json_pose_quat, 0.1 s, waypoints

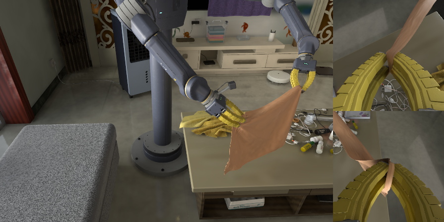R 817 -174 893, 58 58 -57, 70 -71 0, 0. L 816 244 890, 38 -55 -74, -82 -57 0, 0. Camera 1270 -849 1455, -68 48 -56, 58 82 -1
{"right": {"position": [0.817, -0.174, 0.893], "rotation": [0.176, -0.820, -0.337, -0.427], "gripper": 0.000}, "left": {"position": [0.816, 0.244, 0.890], "rotation": [0.168, 0.827, -0.432, 0.319], "gripper": 0.000}}

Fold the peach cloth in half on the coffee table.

{"right": {"position": [0.816, -0.173, 0.892]}}
